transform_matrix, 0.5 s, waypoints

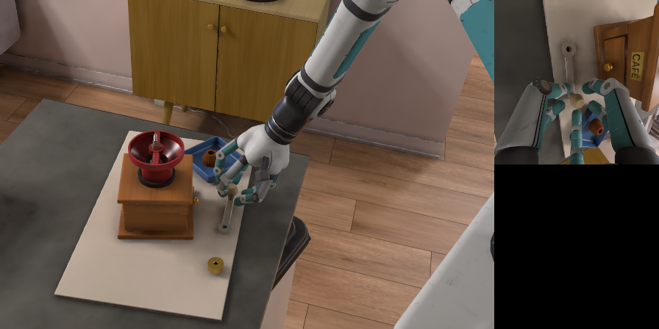R 600 -73 42, 35 32 -88, 88 -45 18, 42, tips 0 -29 147, 27 -9 146, 17 23 146, -17 24 147, -27 -9 146. Camera 68 660 868, 43 -63 -65, -78 -62 7
matrix: 0.336 0.876 0.347 0.600 0.836 -0.447 0.319 -0.073 0.434 0.183 -0.882 0.042; gripper: 0.042; thumb: 0.000 -0.029 0.147; index: 0.027 -0.009 0.146; middle: 0.017 0.023 0.146; ring: -0.017 0.024 0.147; little: -0.027 -0.009 0.146

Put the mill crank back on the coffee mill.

matrix: 0.348 0.872 0.344 0.601 0.831 -0.457 0.317 -0.073 0.434 0.176 -0.884 0.039; gripper: 0.035; thumb: 0.000 -0.023 0.146; index: 0.023 -0.008 0.147; middle: 0.014 0.020 0.147; ring: -0.014 0.019 0.146; little: -0.023 -0.007 0.147
